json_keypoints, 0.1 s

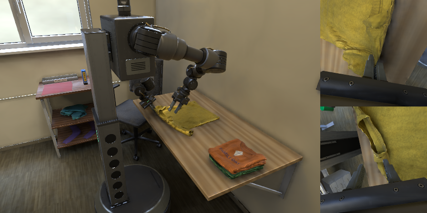R 310 -31 101, -54 7 -84, 84 8 -53, 46. L 258 153 25, 52 -8 -85, -85 -4 -52, 3. Base. Camera -239 -1057 723, 36 81 -45, 91 -41 -1
{"right": {"points": [374.2, -40.0, 201.6, 282.1, -33.8, 118.2, 337.7, -28.7, 83.1]}, "left": {"points": [195.0, 161.8, 126.9, 248.4, 152.2, 19.3, 267.6, 153.2, 31.1]}, "base": [0.0, 0.0, 0.000]}

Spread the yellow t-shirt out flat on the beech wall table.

{"right": {"points": [398.8, -37.3, 192.7, 301.6, -31.2, 115.3, 354.9, -25.3, 76.9]}, "left": {"points": [194.8, 161.7, 126.9, 249.4, 152.2, 20.0, 266.4, 153.0, 30.5]}}
